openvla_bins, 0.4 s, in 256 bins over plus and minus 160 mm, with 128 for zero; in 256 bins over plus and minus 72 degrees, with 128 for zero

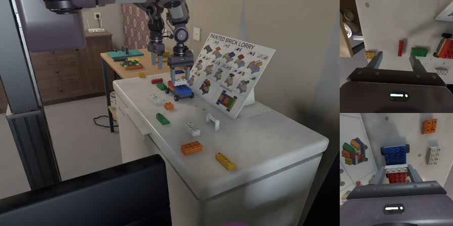R 48 -153 1147, 0 89 46, -90 20 -38, 62. L -70 -259 1319, -1 89 46, 43 42 -80, 76. Base. Camera 475, 0 -89 -46

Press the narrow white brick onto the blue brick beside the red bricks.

128 129 126 128 128 128 119 129 128 127 128 128 128 177 128 128 128
